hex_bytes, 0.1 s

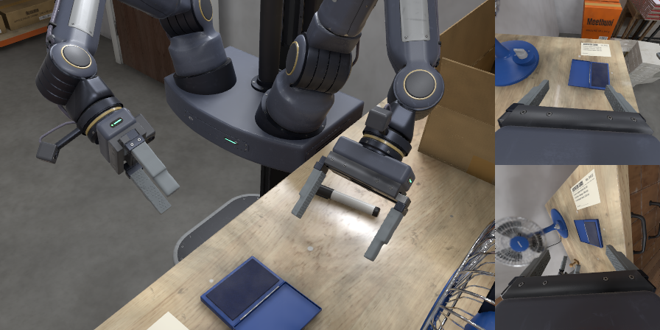R -112 454 479, 64 54 -54, -23 81 53, 110. L 125 487 448, -51 63 -59, -74 3 68, 110. Camera 1512, 1 64 77, 100 -1 0

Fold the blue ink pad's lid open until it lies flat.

done
